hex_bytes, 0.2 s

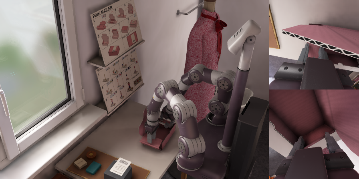R 206 1334 1619, -14 96 25, -70 -28 66, 70. L 99 1318 1435, -2 100 -4, 51 4 86, 34. Base. Camera 2151, 0 55 83, 100 0 0

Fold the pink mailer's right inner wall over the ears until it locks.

8008008008008008004177FB7D47466207FE7FD568800800800
